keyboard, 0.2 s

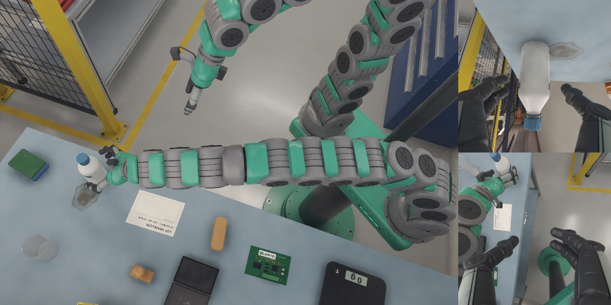R -58 664 469, -32 94 -11, 14 16 98, 50, tips 0 -34 145, 12 33 146, -12 33 147. L -325 851 351, -77 60 23, -29 -1 -96, 85, tips 0 52 145, 12 -50 146, -12 -50 146. Camera 943, 5 90 44, 100 -6 0

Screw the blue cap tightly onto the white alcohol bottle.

L> d24 r19 s7
